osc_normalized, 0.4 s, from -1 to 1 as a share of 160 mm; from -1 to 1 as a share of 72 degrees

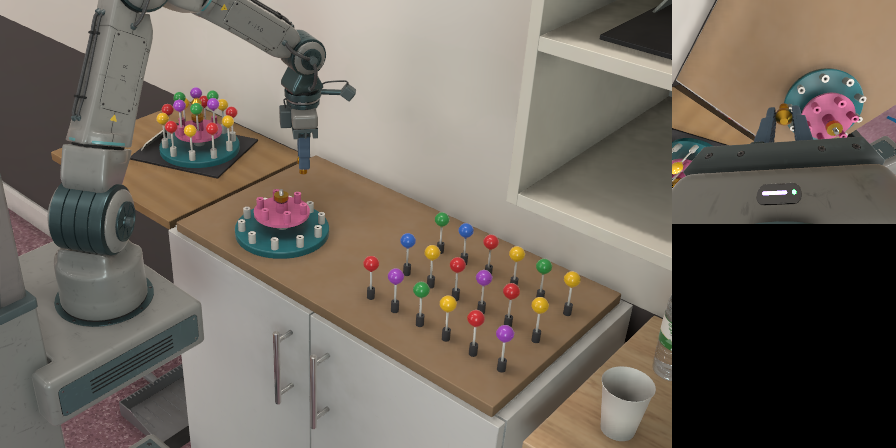R 534 -2 136, 1 0 -100, -64 -77 -1, 22. Base. Camera -565 -1136 976, 61 58 -53, 69 -72 1

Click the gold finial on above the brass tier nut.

[-0.225, -0.081, 0.112, -0.002, -0.003, 0.220, 0.80, 0.000, 0.000, 0.000]
